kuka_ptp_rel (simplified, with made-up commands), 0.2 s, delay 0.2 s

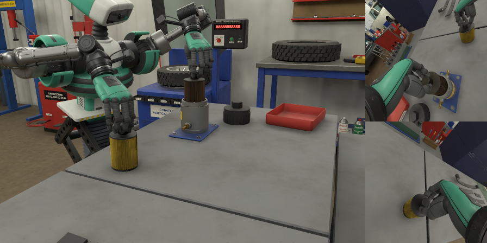R joints 112 62 -91 106 -111 71 -129, 591 -250 115, 0 1 -100, 100 -6 0, 19, tips 16 27 125, 21 62 127, 4 60 125, -12 55 122, -28 57 109. L joints 143 45 -110 108 99 -60 38, 527 79 207, -1 -2 -100, -90 44 0, 17, tips 15 -31 123, 22 -63 125, 4 -64 126, -13 -56 122, -28 -66 109. Torso joints 179. Base. Camera 1255 -670 369, -69 66 -30, 69 72 -2

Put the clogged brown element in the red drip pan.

R: PTP_REL {A1 0.06, A2 0.16, A3 0.03, A4 0.25, A5 -0.02, A6 0.06, A7 0.08}
R: GRIP(4.1)
L: PTP_REL {A1 0.38, A2 -0.14, A3 0.72, A4 -0.58, A5 0.75, A6 -0.90, A7 -0.44}
L: GRIP(1.8)
L: SET_thumb({thumb_x -0.9, thumb_y 4.2, thumb_z 4.9})
L: SET_index({index_x 0.0, index_y -2.4, index_z 1.7})
L: SET_middle({middle_x 0.3, middle_y -0.2, middle_z 1.1})
